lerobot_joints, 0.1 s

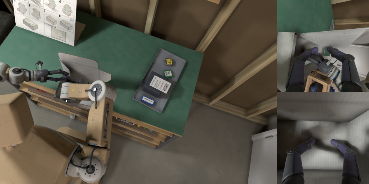R joints 99 -10 -121 98 -62 -22 -78, 400 -30 19, 43 4 -90, 11 -99 0, 43, tips 0 -30 146, 0 30 146. L joints 81 53 -111 125 2 -20 -105, 421 82 142, 51 -76 -41, 23 -34 91, 23, tips 0 19 146, 0 -20 147. Torso joints 490. Base. Camera 39 -371 1230, 37 3 -93, 32 -94 9
{"right_j1.pos": 99.2, "right_j2.pos": -9.9, "right_j3.pos": -120.9, "right_j4.pos": 98.2, "right_j5.pos": -62.1, "right_j6.pos": -21.8, "right_j7.pos": -78.4, "right_grip.pos": 34, "right_thumb_x.pos": 0.0, "right_thumb_y.pos": -30.1, "right_thumb_z.pos": 145.7, "right_index_x.pos": 0.0, "right_index_y.pos": 29.9, "right_index_z.pos": 146.4, "left_j1.pos": 81.3, "left_j2.pos": 52.5, "left_j3.pos": -111.3, "left_j4.pos": 124.6, "left_j5.pos": 2.3, "left_j6.pos": -20.0, "left_j7.pos": -105.2, "left_grip.pos": 18, "left_thumb_x.pos": 0.0, "left_thumb_y.pos": 19.3, "left_thumb_z.pos": 145.7, "left_index_x.pos": 0.0, "left_index_y.pos": -20.4, "left_index_z.pos": 146.7, "t1.pos": 490.2, "forward.pos": 0.0, "left.pos": 0.0, "turn_left.pos": 0.0}

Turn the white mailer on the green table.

{"right_j1.pos": 97.8, "right_j2.pos": -9.8, "right_j3.pos": -121.9, "right_j4.pos": 97.2, "right_j5.pos": -61.1, "right_j6.pos": -21.8, "right_j7.pos": -79.1, "right_grip.pos": 34, "right_thumb_x.pos": 0.0, "right_thumb_y.pos": -26.7, "right_thumb_z.pos": 146.0, "right_index_x.pos": 0.0, "right_index_y.pos": 33.4, "right_index_z.pos": 148.5, "left_j1.pos": 83.3, "left_j2.pos": 48.9, "left_j3.pos": -111.8, "left_j4.pos": 118.5, "left_j5.pos": 1.8, "left_j6.pos": -17.0, "left_j7.pos": -102.2, "left_grip.pos": 20, "left_thumb_x.pos": 0.0, "left_thumb_y.pos": 22.3, "left_thumb_z.pos": 146.8, "left_index_x.pos": 0.0, "left_index_y.pos": -20.6, "left_index_z.pos": 147.1, "t1.pos": 490.8, "forward.pos": 0.0, "left.pos": 0.1, "turn_left.pos": 0.0}
